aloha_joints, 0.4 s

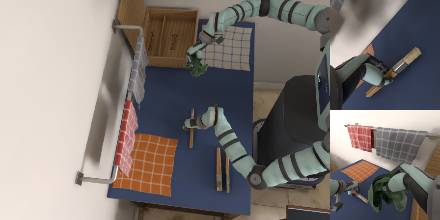R joints 59 47 -31 98 91 -72 72, 574 -85 249, -11 63 -76, 99 17 0, 0, tips 13 31 106, 19 42 106, 3 39 105. L joints 55 31 -54 88 49 -90 93, 576 101 23, 0 0 -100, -100 -9 0, 9, tips 12 -26 105, 18 -47 105, 3 -48 105. Torso joints 236. Base. Camera 519 560 1364, 13 -37 -92, -99 -12 -9
[0.956, 0.547, -0.937, 1.534, 0.848, -1.569, 1.623, 0.11, 0.012, -0.026, 0.105, 0.018, -0.047, 0.105, 0.003, -0.048, 0.105, 1.026, 0.821, -0.544, 1.715, 1.589, -1.256, 1.262, 0.00, 0.013, 0.031, 0.106, 0.019, 0.042, 0.106, 0.003, 0.039, 0.105, 0.236, 0.000, 0.000, 0.000]

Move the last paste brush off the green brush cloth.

[0.941, 0.613, -0.901, 1.618, 0.901, -1.613, 1.621, 0.00, 0.014, -0.037, 0.102, 0.017, -0.039, 0.103, 0.004, -0.044, 0.103, 1.027, 0.821, -0.544, 1.715, 1.588, -1.256, 1.263, 0.00, 0.018, 0.070, 0.083, 0.014, 0.017, 0.091, 0.005, 0.027, 0.098, 0.236, 0.000, 0.000, 0.000]
